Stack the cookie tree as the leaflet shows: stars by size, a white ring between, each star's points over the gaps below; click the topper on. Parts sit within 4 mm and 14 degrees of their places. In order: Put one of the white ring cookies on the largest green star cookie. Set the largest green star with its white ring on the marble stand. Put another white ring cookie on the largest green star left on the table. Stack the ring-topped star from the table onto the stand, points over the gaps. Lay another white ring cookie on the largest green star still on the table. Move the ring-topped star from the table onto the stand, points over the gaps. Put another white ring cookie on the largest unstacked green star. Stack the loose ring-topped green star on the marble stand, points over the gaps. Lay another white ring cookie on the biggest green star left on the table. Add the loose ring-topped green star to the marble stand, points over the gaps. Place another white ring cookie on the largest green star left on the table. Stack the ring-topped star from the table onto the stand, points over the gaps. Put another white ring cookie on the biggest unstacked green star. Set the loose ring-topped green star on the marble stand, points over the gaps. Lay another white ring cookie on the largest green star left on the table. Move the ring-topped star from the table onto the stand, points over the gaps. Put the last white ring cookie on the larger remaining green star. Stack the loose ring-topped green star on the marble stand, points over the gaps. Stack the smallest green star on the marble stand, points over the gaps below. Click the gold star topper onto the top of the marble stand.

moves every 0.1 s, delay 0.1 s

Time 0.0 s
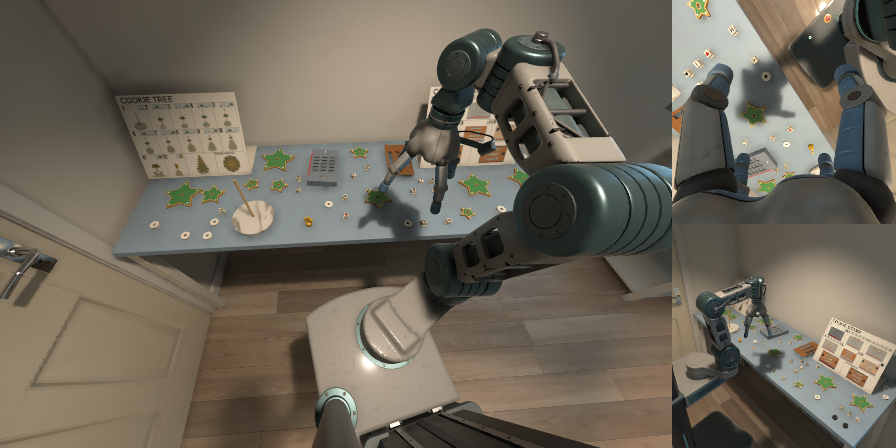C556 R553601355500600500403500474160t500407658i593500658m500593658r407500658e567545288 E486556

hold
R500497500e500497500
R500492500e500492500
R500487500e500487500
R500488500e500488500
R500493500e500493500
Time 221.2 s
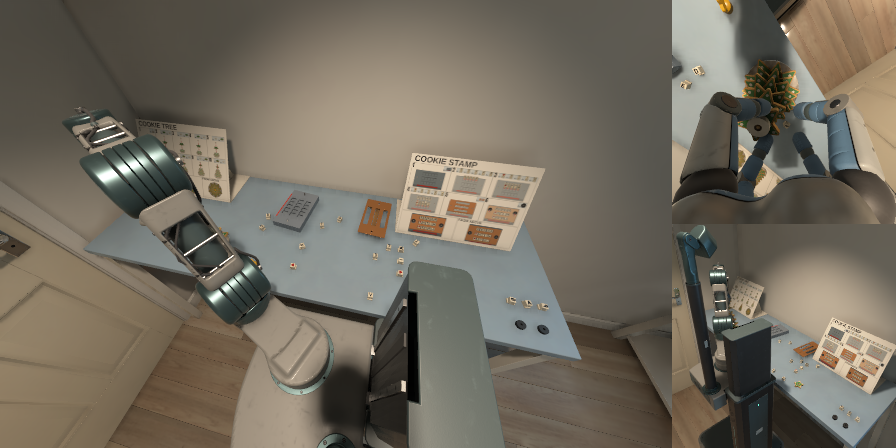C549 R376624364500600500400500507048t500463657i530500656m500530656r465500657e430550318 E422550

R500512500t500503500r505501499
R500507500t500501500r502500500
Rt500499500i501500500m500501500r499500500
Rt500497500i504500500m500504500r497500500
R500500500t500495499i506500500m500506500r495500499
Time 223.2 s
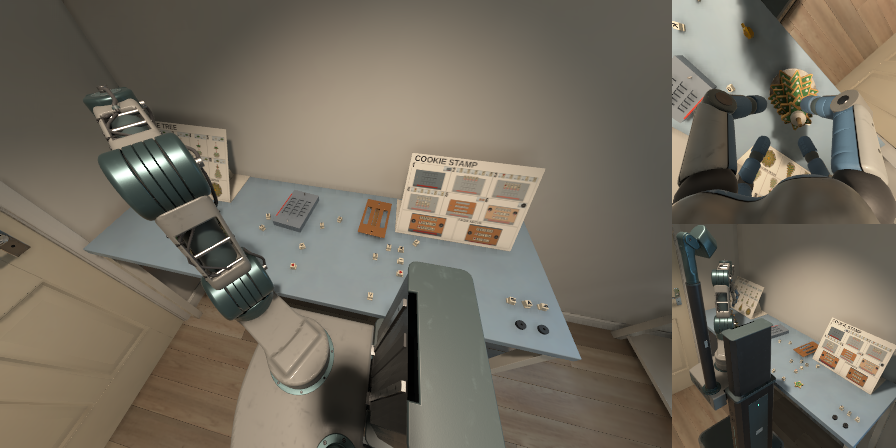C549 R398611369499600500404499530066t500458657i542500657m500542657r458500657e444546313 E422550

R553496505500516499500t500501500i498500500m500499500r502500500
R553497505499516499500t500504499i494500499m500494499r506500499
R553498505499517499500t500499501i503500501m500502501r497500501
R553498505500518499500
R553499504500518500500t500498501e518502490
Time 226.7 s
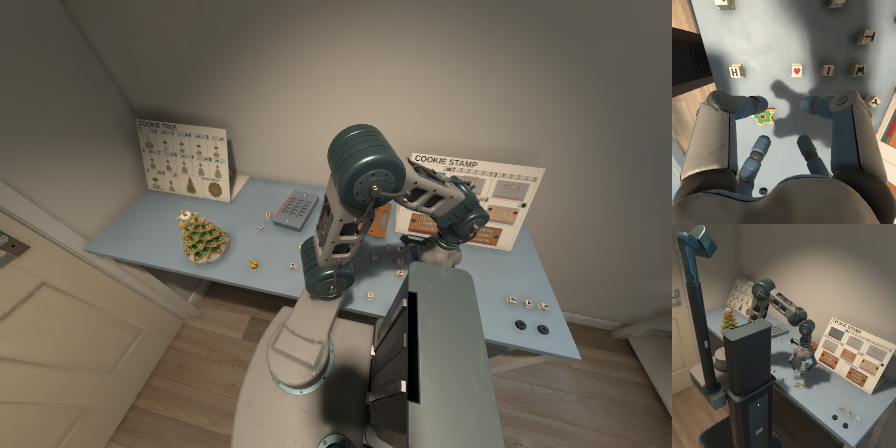C549 R573656333499600500587501549064t500458658i541500657m500541657r459500657e516549321 E422550

R514522492500505499500
R506512497
hold
hold
hold
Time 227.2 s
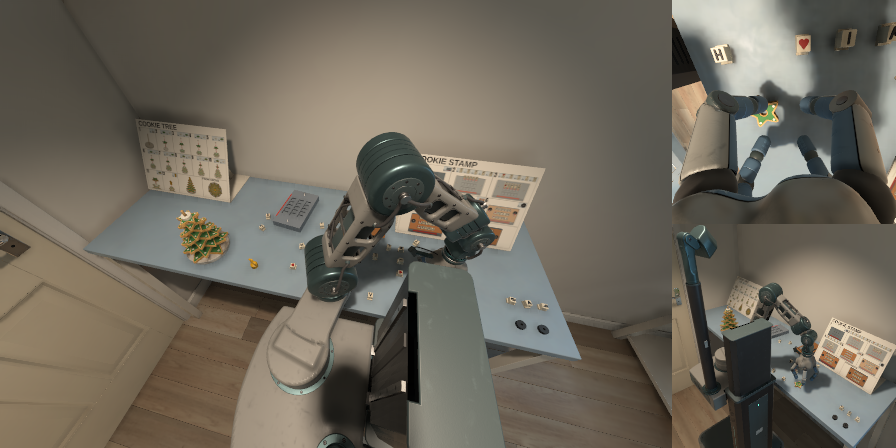C549 R577662330500600500589500545064t500458658i541500657m500541657r459500657e523551321 E422550

hold
hold
R499508500
R498516500500501500500
R499516500
R499510500t500504500i496500500m500497500r504500500
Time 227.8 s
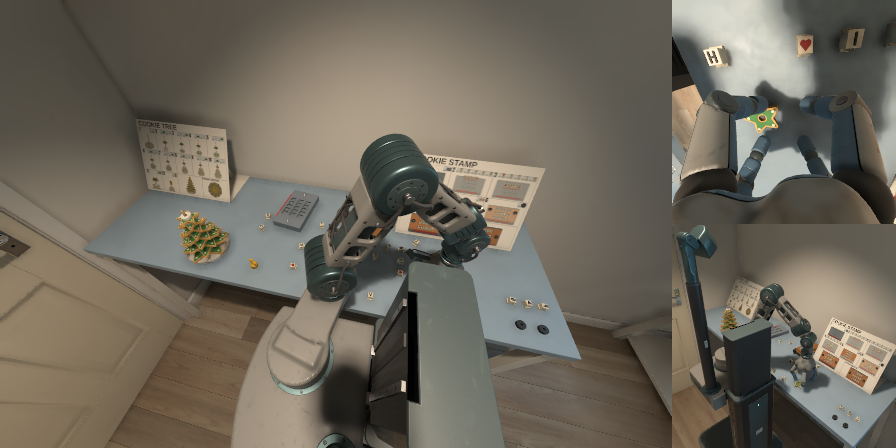C549 R576667330500600500590500544064t500458658i541500657m500541657r459500657e525552322 E422550

R499507500501500499500t500504499i495500499m500495499r505500499
R500505500t500503500i497500500m500497500r503500500
R500503500501500500500t500503499i496500499m500495499r504500499
Rt500504499i495500499m500495499r505500499
hold
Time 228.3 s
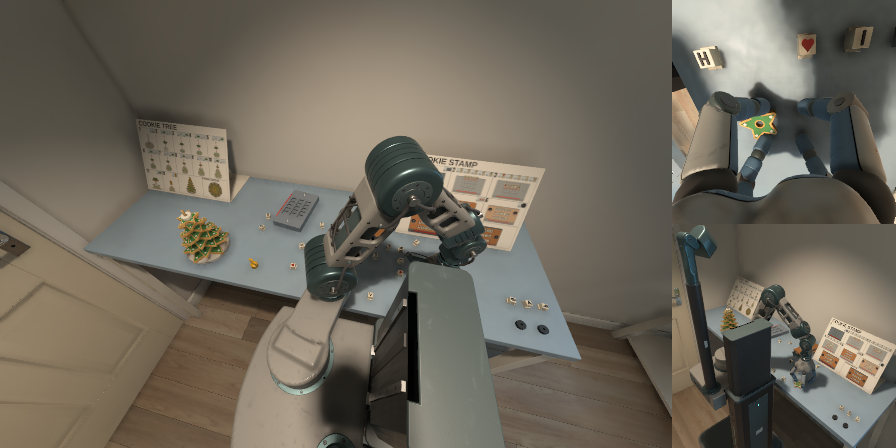C549 R576669331500600501590500544053t500463657i536500657m500536657r464500657e526552322 E422550

Ri496500499m500497499r504500499
Rt500502500m500497500r504500500
Rt500502500i498500500
Rm500498500
Rt500503500i498500500r503500499
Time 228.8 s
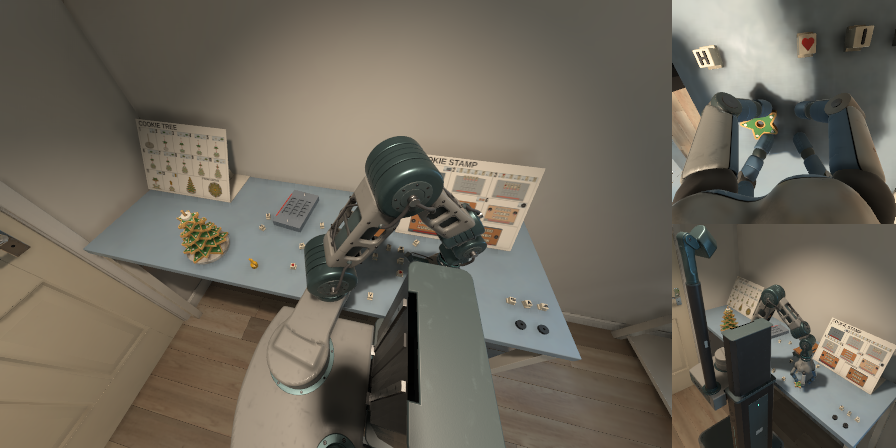C549 R576669331500600501590499544047t500465656i532500656m500531656r466500657e526552322 E422550

Rm500499500r504500499
R500500500
R500498500499500500500
R499492501t500504499i498500499m500498499r504500499
R496484503
R490475506500501500500
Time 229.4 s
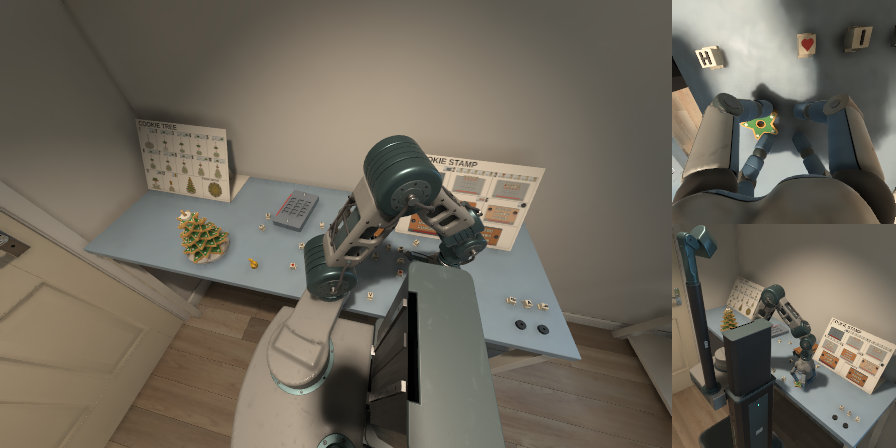C549 R576667331500600500590500544044t500467657i530500656m500530656r467500656e523551322 E422550

R481468511500502500500
R473464516500503500500
R468465519500503501500
R465466520500503501500
R464468521500503501500
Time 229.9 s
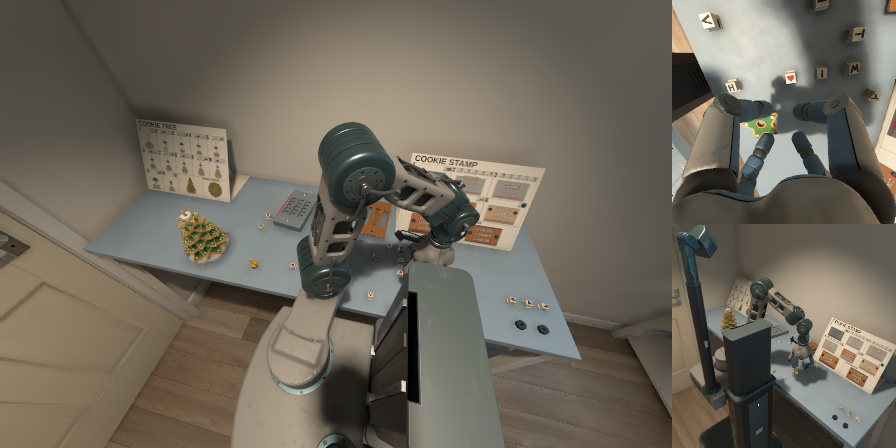C549 R563649338500600500591500540043t500467657i529500655m500529655r467500657e500546322 E422550

R462469521500504500500
R462470521500504500500
R461471522500504501500
R460472522500504501500
R459474522500503501500
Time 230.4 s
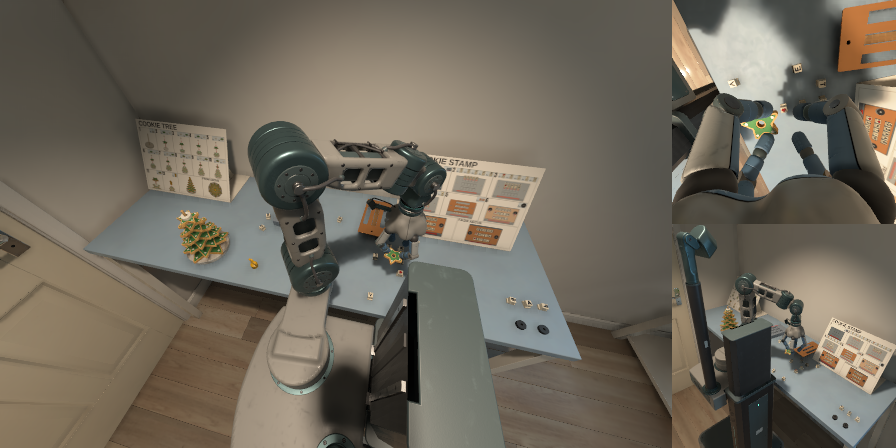C549 R542632350501600500594499534043t500467657i529500655m500529655r467500657e478546318 E422550

R458476521500503501500
R457478521500504501500
R456479521500504501500e481502486
R455481521500504501500
R454483520500504501500
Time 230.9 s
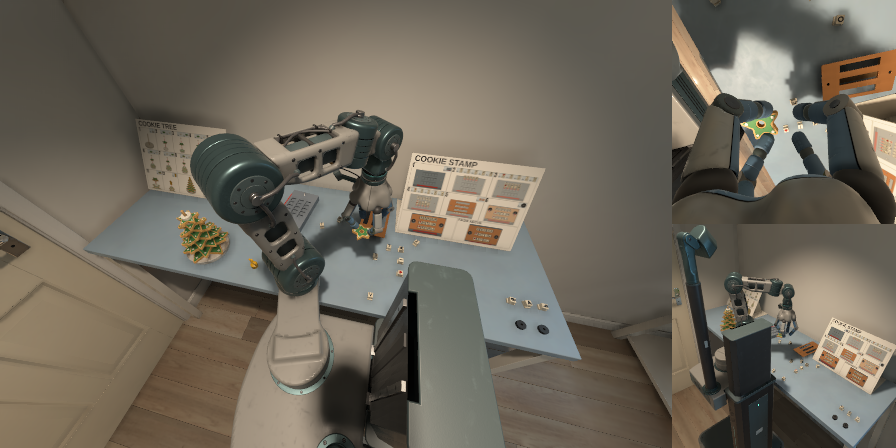C549 R518620361501600500596500527043t500467657i529500655m500529655r467500657e466547311 E422550

R453486520500504501500
R452488519500504500500
R451491517500504500500
R449495515501504501500
R449498513501504501500
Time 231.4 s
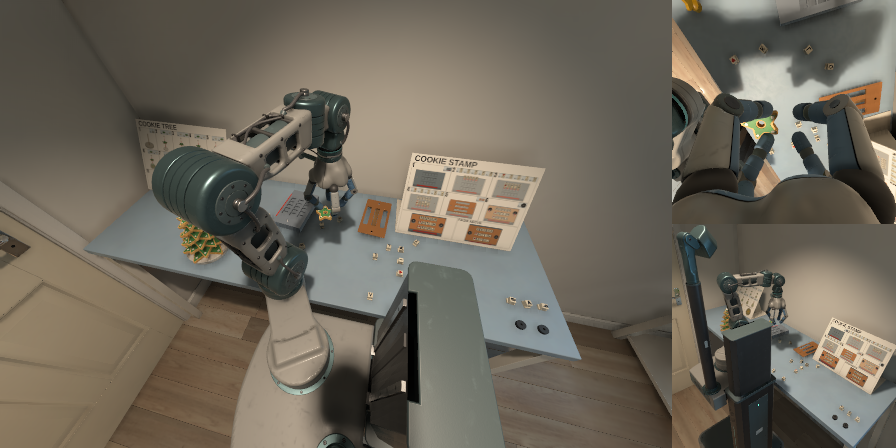C549 R492613371501600499598499519043t500467657i529500655m500529655r467500657e459547306 E422550

R449500511500504501500
R449502509500504500500
R448503507501504500500
R448503505501504501500
R448503504500504501500
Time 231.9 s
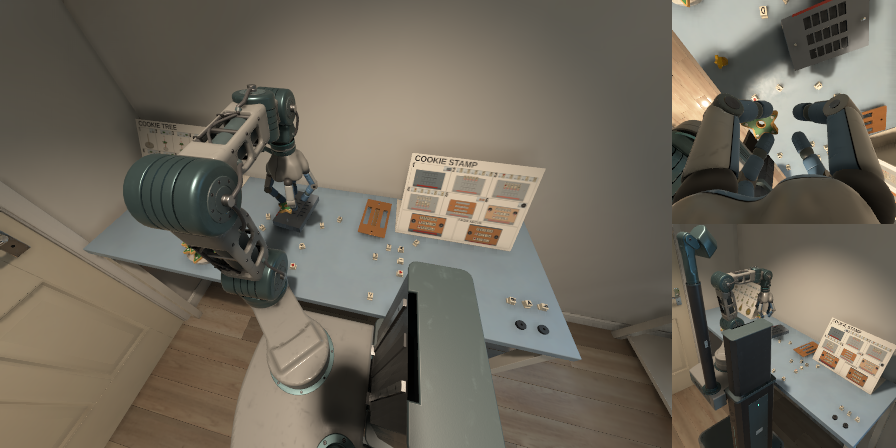C549 R463614376501600500599499511043t500467657i529500655m500529655r467500657e454546304 E422550

R448503504500504501500
R447502503500504501500
R447501501501503500500
R448500501501503500500
R448499500500504501500
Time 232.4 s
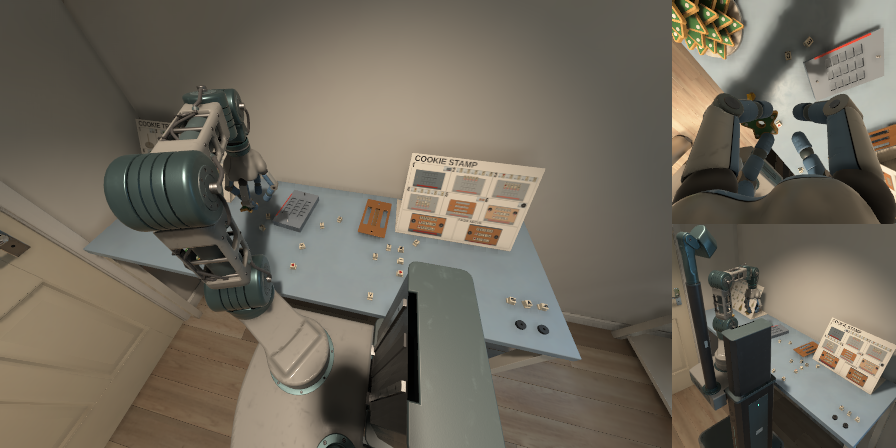C549 R435615377501600500600499504043t500467657i529500655m500529655r467500657e447546307 E422550

R448498500500504501500
R448497499500503501500
R447497498501503501500
R448498499501503501500
R450500499500503500500
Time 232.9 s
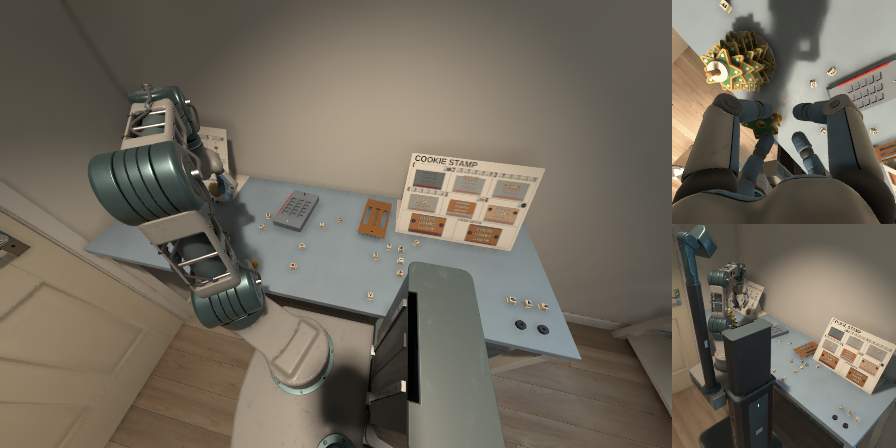C549 R406614376500600500600500497043t500467657i529500655m500529655r467500657e437548313 E422550

R458503498500502500500
R470506498i500500501r505501499
R484506499r505501499
R494503500500500501500r505501499
Rr504501499
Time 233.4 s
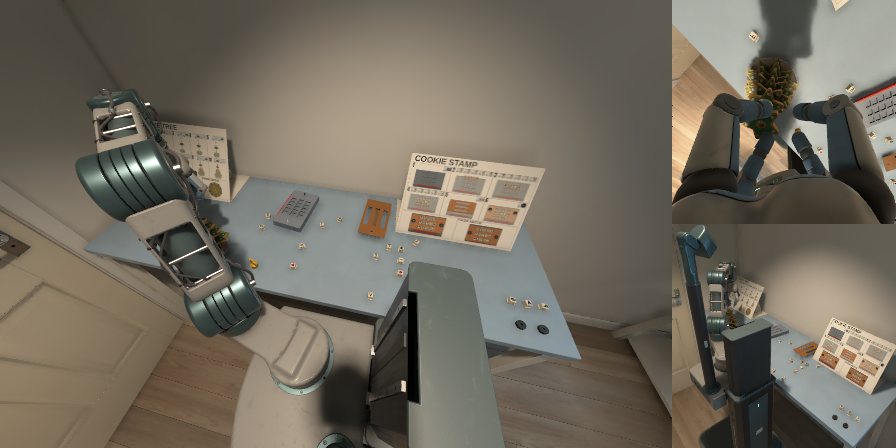C549 R389616375501600500600499494043t500467657i529500656m500529655r467500657e430550316 E422550

Rr504501499
Rr504501499
Rr504501499
R500501500r505501499
R500503500r505501499
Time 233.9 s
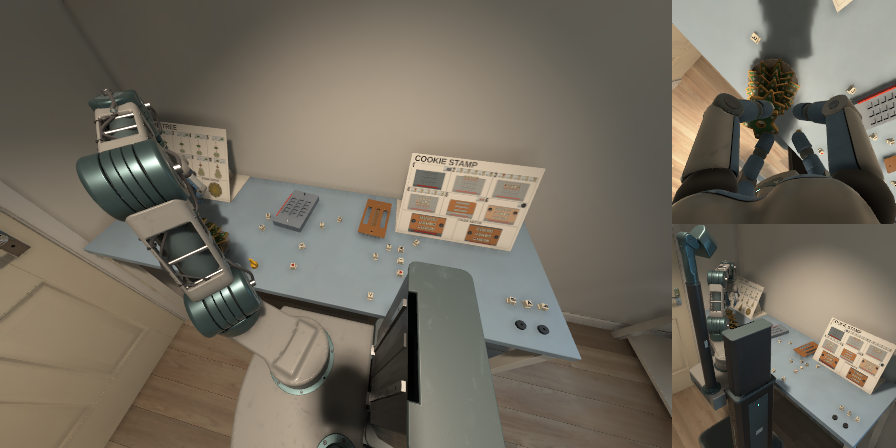C549 R389616375500600500600500494043t500467657i529500656m500529655r467500657e430550316 E422550

R499506500500499500500r505501499
R500507501r505501499
R500506501r505501498
R500507500r505501498
R500508499r505501498
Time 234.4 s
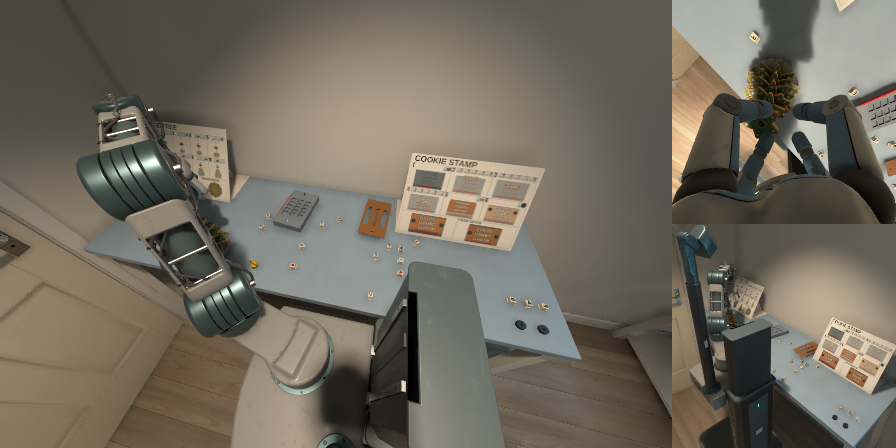C549 R388619375500600500600500495043t500467657i529500656m500529655r467500657e430550316 E422550

R500510500r504501499
R500510500t500502500r503501499
R500507500t500501500r501500500
Rt500499500i501500500m500501500r499500500
Rt500497500i504500500m500504500r497500500
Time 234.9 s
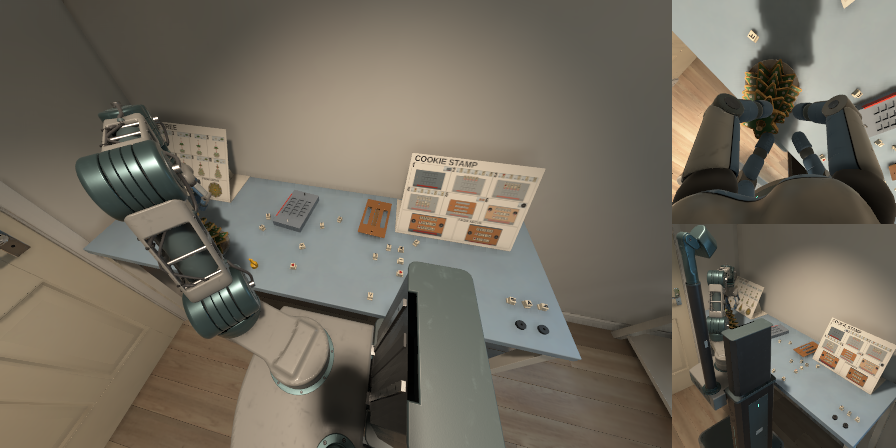C549 R388623375500600500600500495044t500466657i529500656m500529655r466500657e429550317 E422550

Rt500495500i505500500m500505500r495500500
hold
Ri506500501m500505501
Ri505500501m500505502r498500500
Rt500499500i505500501m500505502
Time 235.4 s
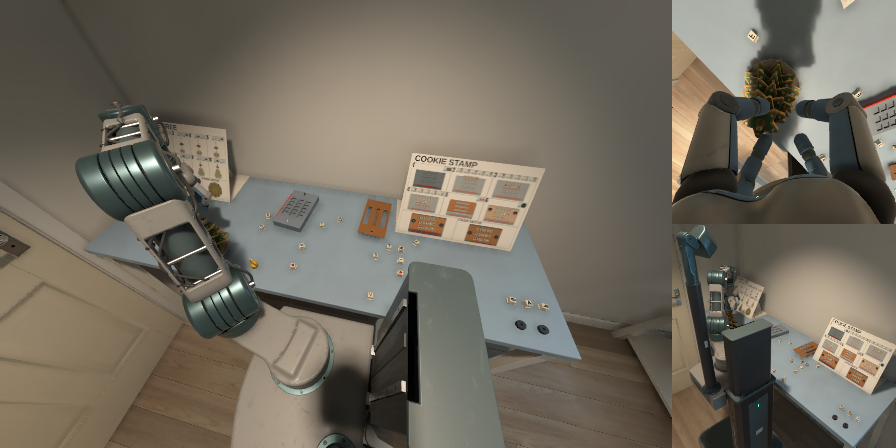C549 R388623375500600500600500495054t500461657i535500656m500535656r462500657e429550317 E422550

Rr499500500
Rr499500500
Rm500502500
hold
R501499500t500497500i503500500m500503500r497500500
R503492502
R508485502r498500500
R521486496
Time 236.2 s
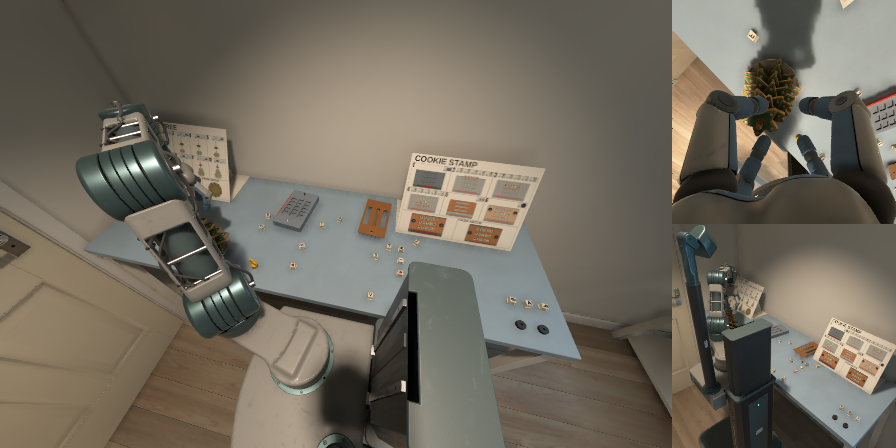C549 R389621376500600500600500495064t500458657i541500657m500541657r458500658e431550316 E422550

R534492487500499500500t500506500i495500500m500494500r506500500
R541495479500497500500t500501500i499500500m500498500r502500500
R542498474500494500500t500504499i494500499m500494499r507500498
R541505472500493499500t500504500i496500500m500495500r505500500e525495466
R538515473499492499500m500496500
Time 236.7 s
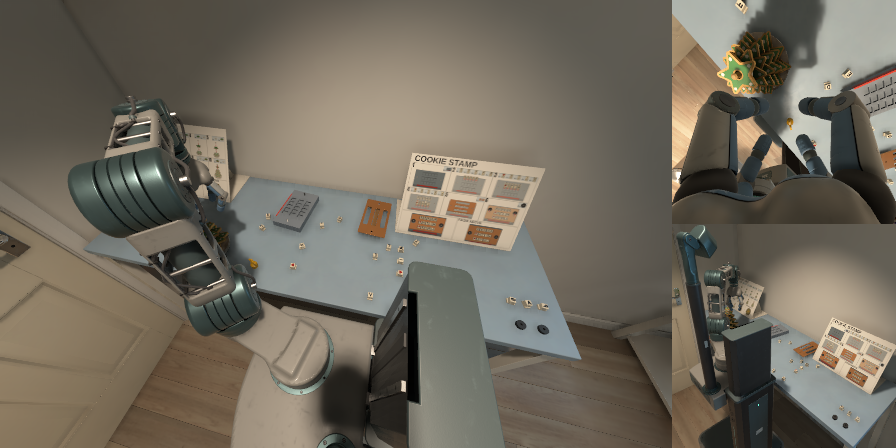C549 R409618366499600501600501501057t500461657i538500657m500537657r463500657e443546300 E422550

R533528477499491499500i497500501m500496501r503500501
R526538480500491499500t500504500i497500500m500496500r504500500
R522543482500492499500t500504500i496500500m500497500r503500500
R519545485500492499500t500502500i496500499m500496499r504500499
R516545487500492500500t500502500i498500500m500499500r501500500
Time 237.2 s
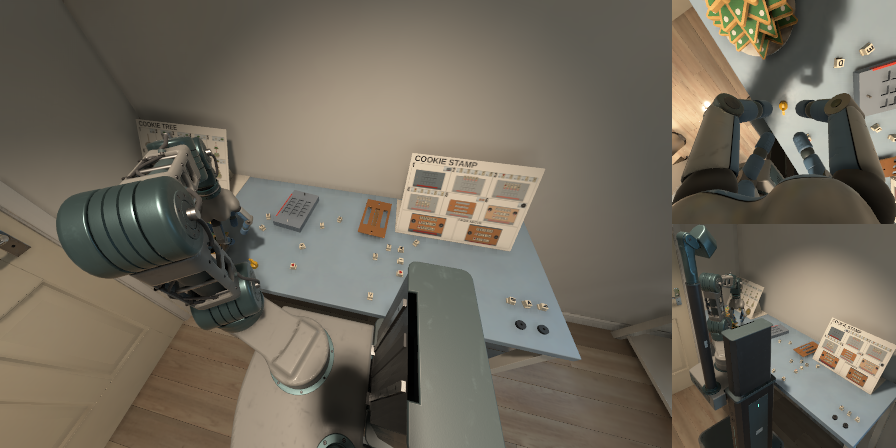C549 R424636355500600500599500517045t500468657i533500657m500532657r468500657e448546292 E422550

R514543489500493500500t500502499i497500499m500495499r504500499e494499506
R510535492500496500500t500499500i501500500m500501500r499500500e489499509
R505525495500498500500t500502499i496500499m500496499r504500499e490499510
R502513498t500503500i496500499m500496499r504500499e494499506
hold
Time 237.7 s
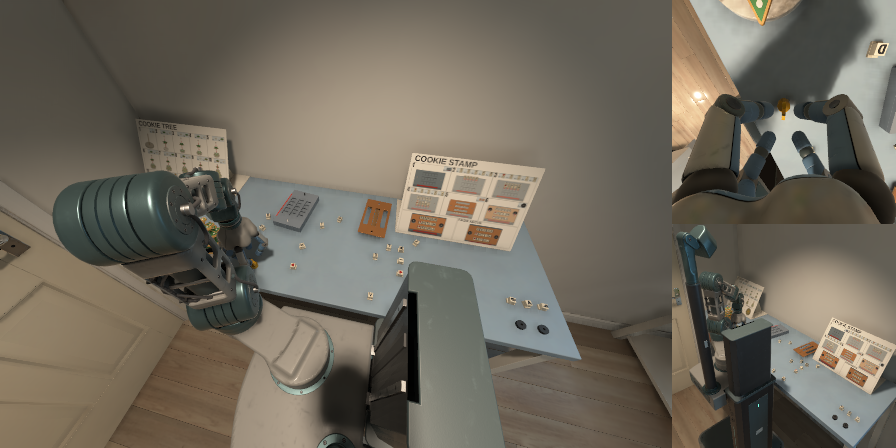C549 R430655350500600500597500526041t500469657i530500656m500529657r471500657e444546296 E422550

Rt500502500i497500499m500497499r503500499
Rt500498501i503500502m500505502r496500502
Rt500497501i504500502r495500502
hold
R499504500500501500500t500502499i498500499m500497499r502500499
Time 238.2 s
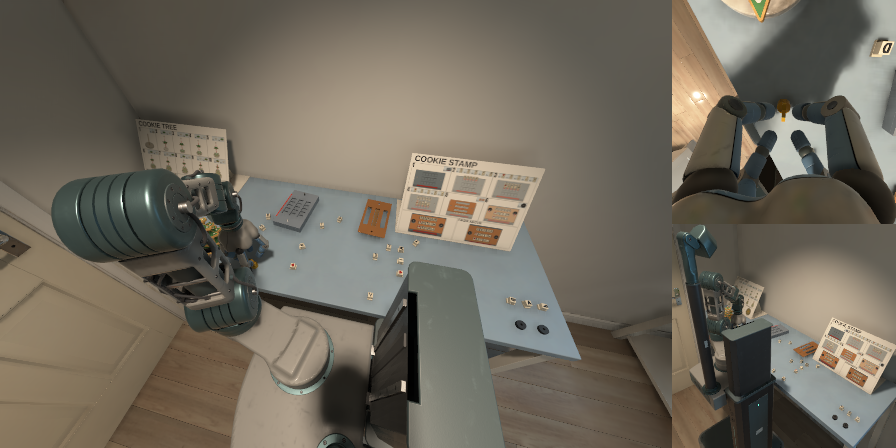C549 R430656351500600500597500526041t500470657i530500657m500530658r470500657e444546296 E422550

R499512500500504500500t500508497i489500496m500488495r512500495
R499518501500505500500t500501500i498500499m500497499r503500499e490501514
R500520501t500507498i489500496m500488496r512500496e488502515
R500517499t500500502i501500503m500501503r499500503e492503513
R500513500t500502501i500500502m500500502r500500502e495502509
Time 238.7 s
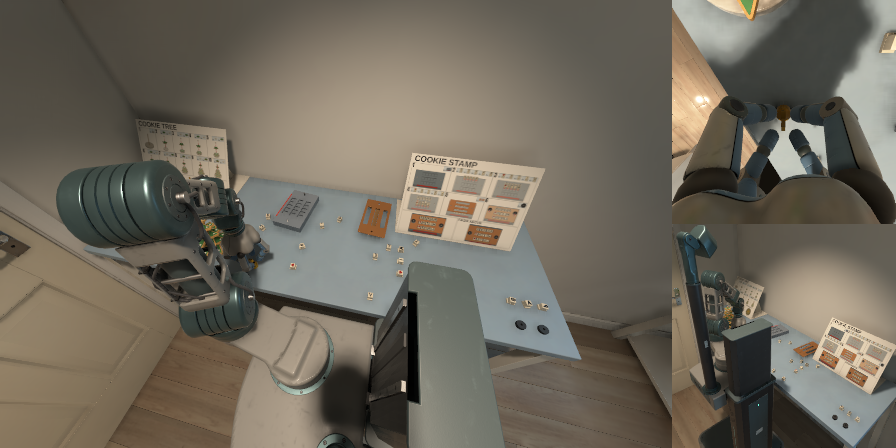C549 R429663351500600500598500521027t500475656i522500655m500521655r479500655e440546303 E422550

R500509500t500501502i501500503m500501503r499500503
R500506500t500504501i497500501m500497501r502500501
Rt500504500i496500500r504500500
Rt500503498i495500498m500495498r504500498
R500500500t500509495i486500493m500486493r514500493
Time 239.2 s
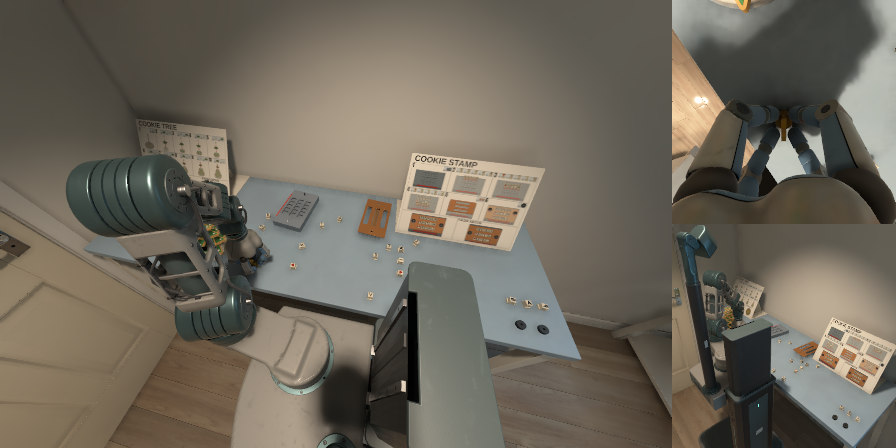C549 R429667351500600500598500521022t500479658i521500657m500520658r480500657e439547305 E422550

Rt500504500i496500500m500495500r504500500
Rt500501502i499500502m500501502r498500502
Rt500501500i496500499m500495498r505500498
Rt500501498i496500497m500494496r507500496
Rt500503498i494500497m500492496r509500496
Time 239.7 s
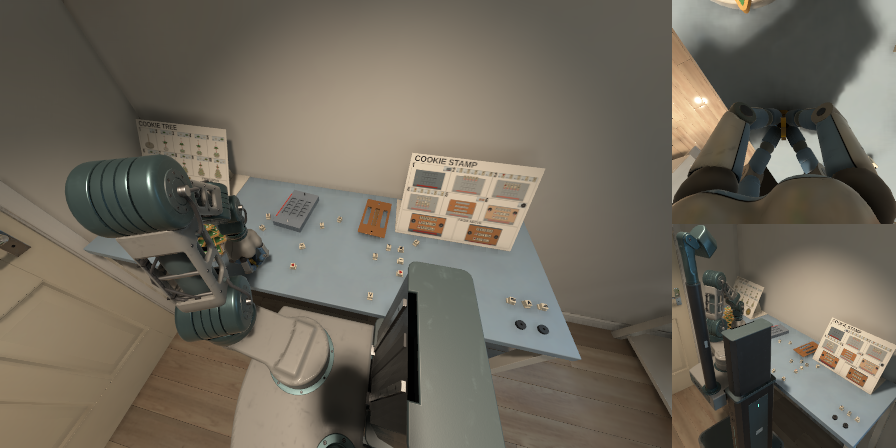C549 R429667351500600500598500521014t500483657i515500656m500516657r483500657e439547305 E422550

Ri495500498r507500497
Rt500504499i494500498m500492497r508500497
Ri493500497m500491496r509500496
R500499500t500505498i492500496m500490495r510500495
R500493500t500506498i490500496m500489495r511500495e497500492
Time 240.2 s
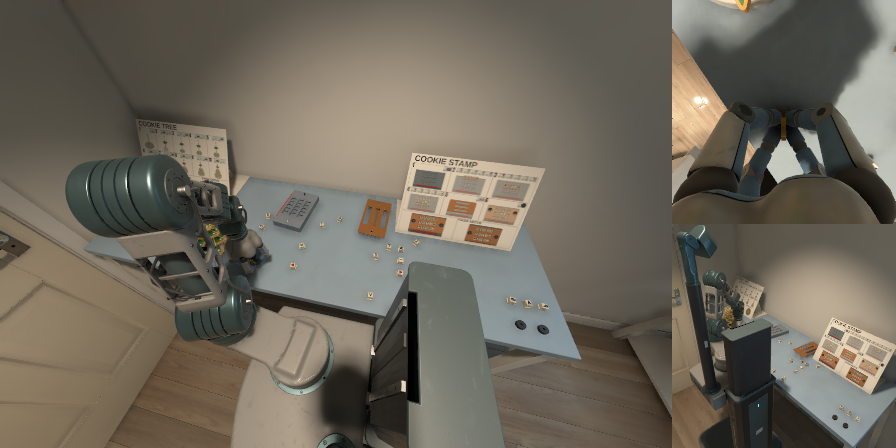C549 R429667351500600500598500521012t500483656i515500656m500514656r485500656e439547305 E422550

R499484500t500507497i489500495m500488494r512500494e497500484
R497472500500498499500i488500494m500487493r513500493e498499475
R495462502500496499500t500508496i487500493m500485492r514500492
R492454504500495500500i486500493r516500492
R489451505500495500500t500508495i487500492m499484491r516500491
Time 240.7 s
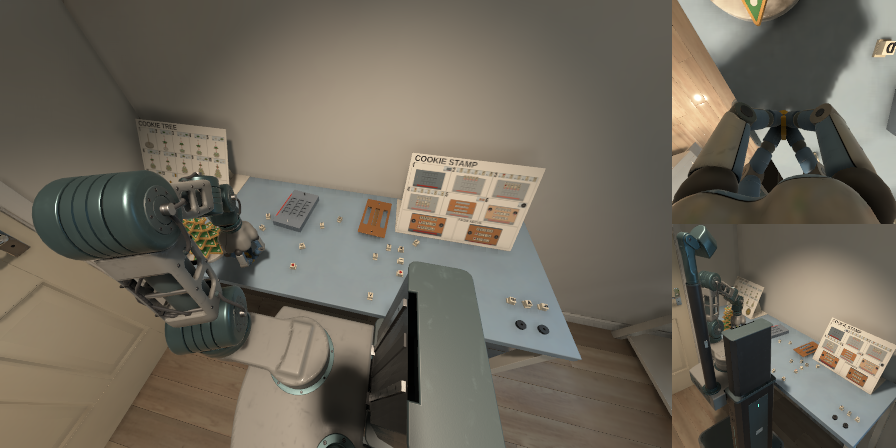C549 R428653351500600500597500524009t500485656i513500655m500513656r486500656e439546292 E422550

R488450505499494500500t500509496i486500492m499483491r517500491
R487450505499494500500t500509495i485500491m499482490r518500490
R485451507499493500500t500510495i484500490m499481489r519500489
R483452508500493500500i483500490m499480488r520500488
R480453509500493500500t500511494i482500489m499479487r521500487
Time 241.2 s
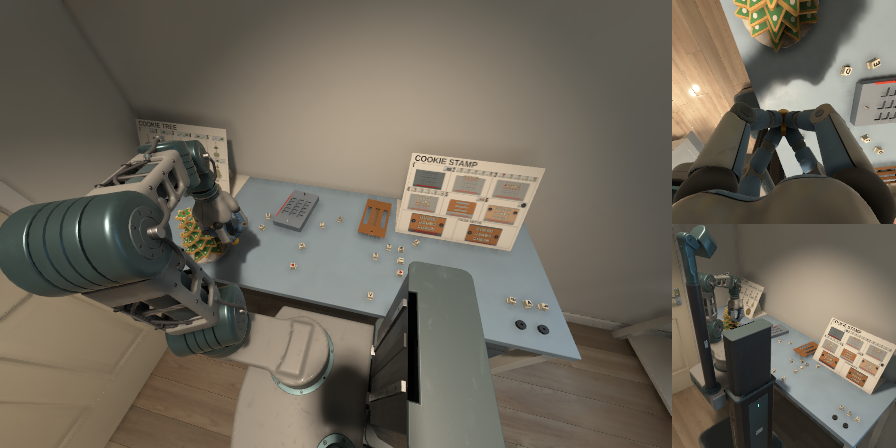C549 R421625354500600500593500536008t500486655i513500655m500513656r486500656e440546286 E422550

R476456510499493500500t500512494i481500488m499478486r522500486
R468467514499493500500t500512493i480500487m499477485r523500485
R460479517500493500500t500513493i479500486m499476484r524500484
R455491519500494500500t500513492i478500485m499475483r525500483
R453499520500494501500t500514492i477501485m499474482r526501483
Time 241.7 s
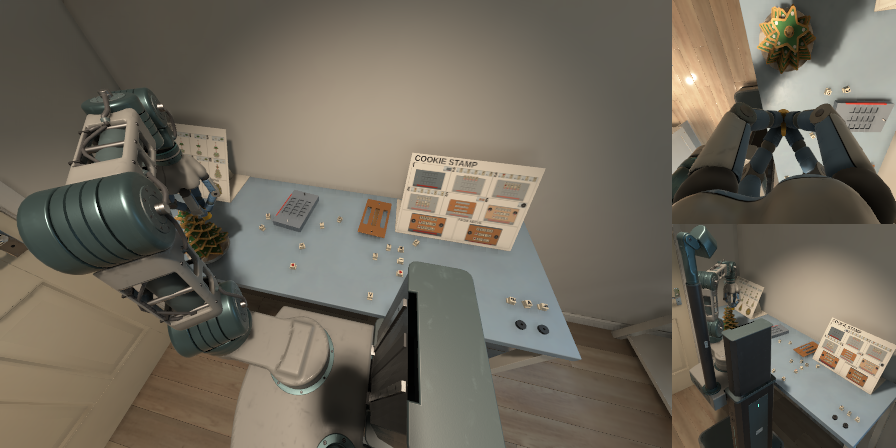C549 R404607361500600500588499547007t500486655i512500655m500512656r486500655e435547298 E422550

R454506520500494501500i476501484m499473481r527501482
R458510519500495500500t500515491i475501483m499472480r528501481
R470513513500497500500t500516491i474501482m499471480r529501480
R483515507t500516490i473501481m499470478r530501479
R494509503501499501500t500517490i472501481m499469478r531501478
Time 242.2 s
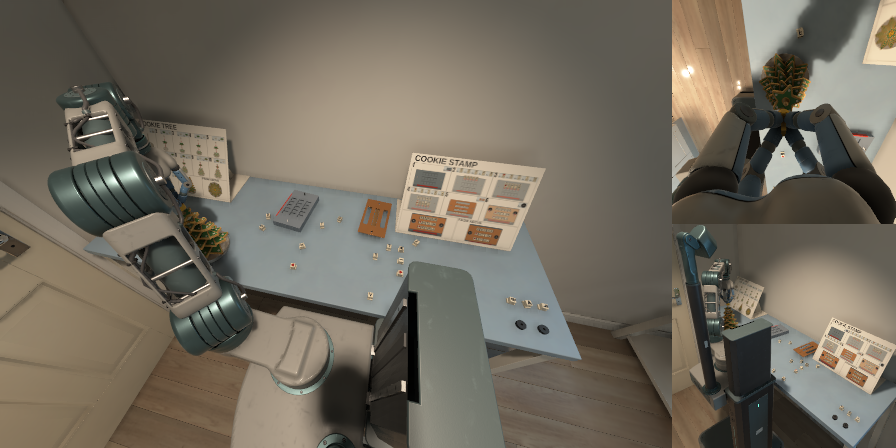C549 R384612369501600499584500554007t500486655i512500655m500512656r486500655e425551311 E422550

R498503501t500518489i471501479m499469476r532501477
Ri471501480m499469477r531501478
Ri472501480m498469477r531501478
Ri472501480m498469477r531501478
R500503501i472501480m498469477r531501478
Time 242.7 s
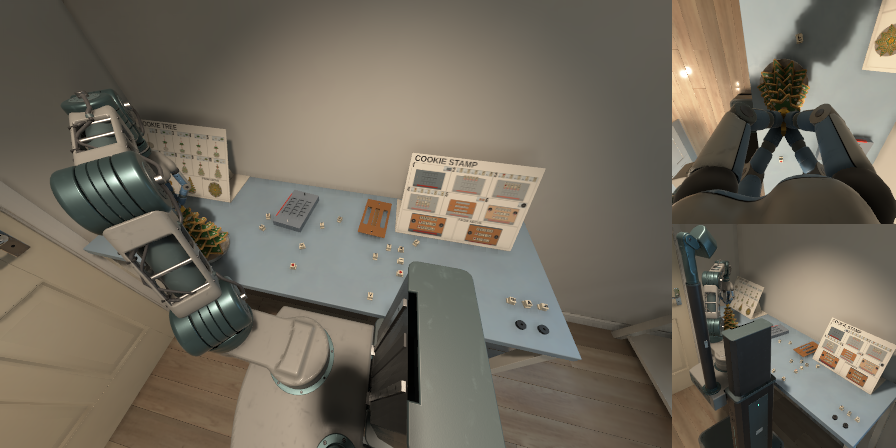C549 R383613370500600500584500555007t500486655i512500655m500512656r487500655e425551311 E422550

R500505501i472501480m498469477r531501478
R500507500i472501480m498469477r531501478
R501508500i472501480m498469477r531501478
R501507500i472501480m498469477r531501478
R501506499t499517490i472501480m498469477r531501478
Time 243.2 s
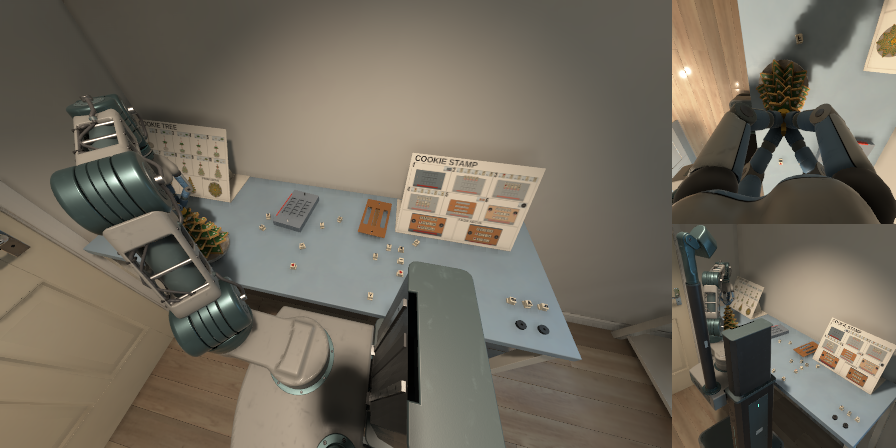C549 R382616370500600500584500555007t500486654i512500655m500512656r487500655e425552311 E422550

R500506500i472501480m498469476r531501477
R500505500i472501480m498469476r531501477
Ri472501480m498469476r531501477
Ri472501480m498469477r531501477
R500504500t499517490i472501480m498469477r531501477
R500502500t499517490i472501480m498469476r531501477
R500499500t499517490i472501480m498469476r531501477
R500494500t499517490i472501480m498469476r532501477
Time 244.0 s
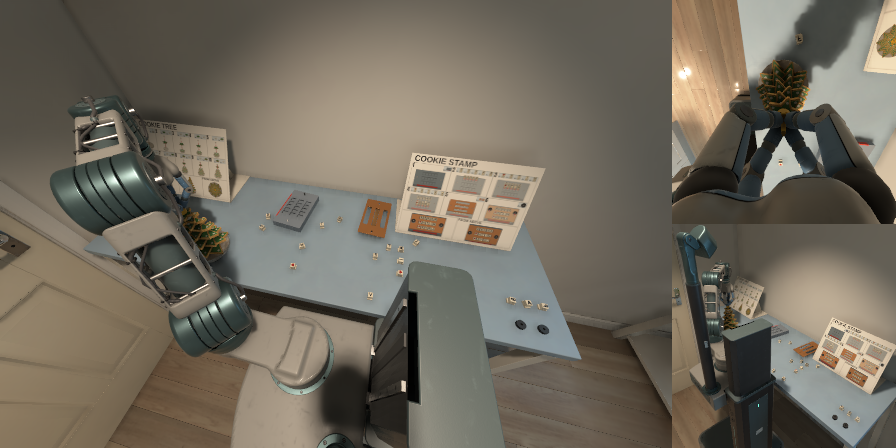C549 R382616370500600500584500555007t500486655i512500655m500512655r487500655e425551311 E422550

R500490499t499517490i472501480m498469476r532501477
R501492499t499517490i472501480m498469476r532501477
Rt499517490i472501480m497469476r532501477
Rt499517490i472501480m497468476r532501477
Rt499517490i472501480m497468476r532501477
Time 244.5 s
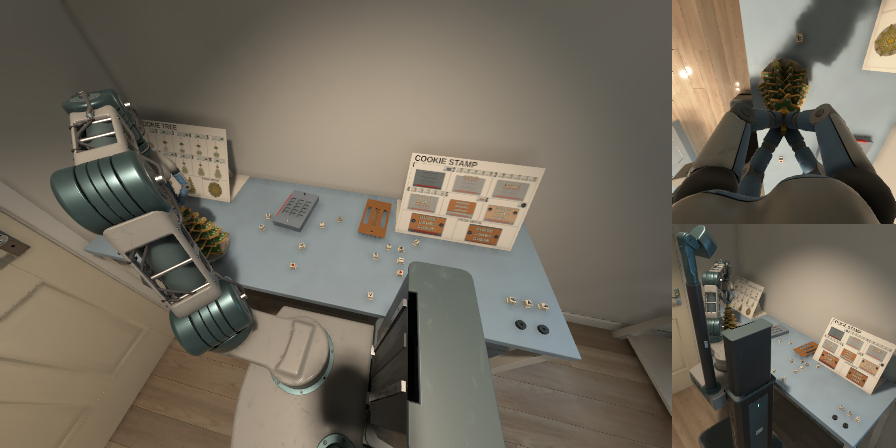C549 R383613370500600500584500555007t500486655i512500655m500512655r487500655e425551311 E422550

Rt499517490i472501480m497468476r532501477
R499500501t499517490i472501480m497468476r532501476
Rt499517490i472502480m497468476r532501476
R499502501t499517490i472502480m497468476r532501476
R500504500t499516490i472502480m497468476r532501476
R500505500t499516490i472502480m497468476r532502476
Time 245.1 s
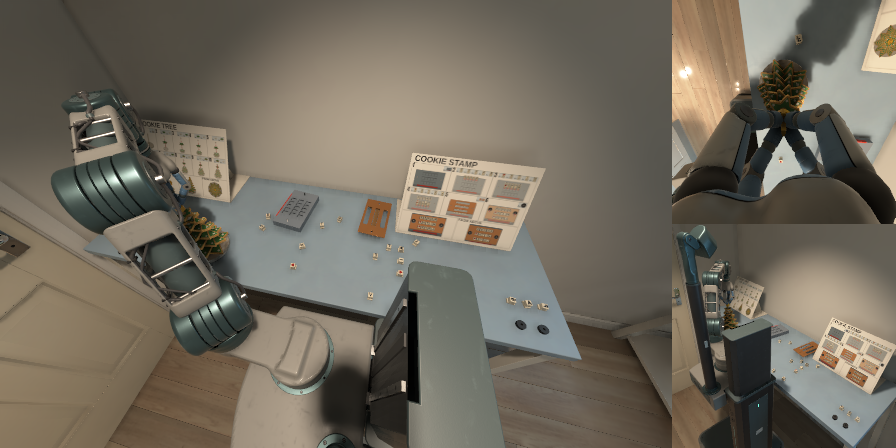C549 R382614370500600500584500555007t500486655i512500655m500512655r487500655e425552312 E422550

R500505500i472502480m497468476r532502476
Rt499516491i472502481m497468476r532502477
R500501500t499516491i472502481m497468476r532502477
Rt499516491i472502481m497468476r532502477
Rt499516491i472502481m497468476r532502477
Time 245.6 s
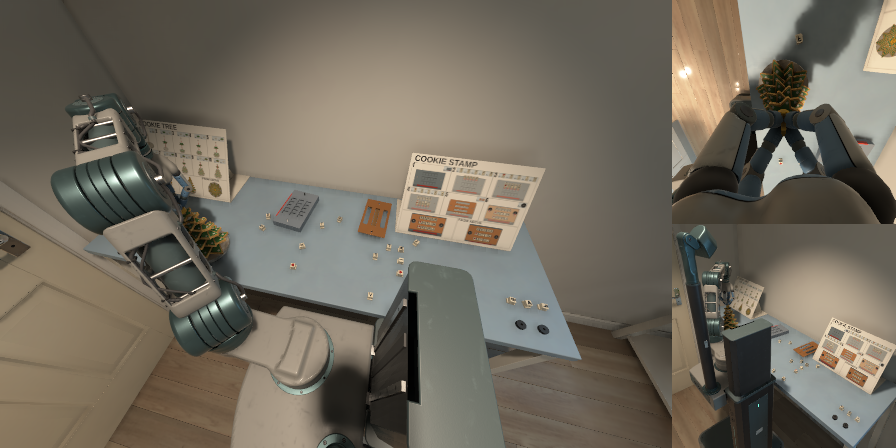C549 R382616370500600500584500555007t500486655i512500655m500512655r486500655e424552312 E422550

Rt499514492i475502483m497471479r529502479
Rt499509496i483502490m497478486r522502486
R501501500t499506498i488502493m497483489r518502490
R501502500t499503499i492502496m497486492r514502492
R501503500t499502500i494502498m497488494r512502494
R501503500t499501500i496502498m497490495r510502495
R500504500t500500501i497502499m497492496r509502496
R500506500i498502499m497493496r508502496
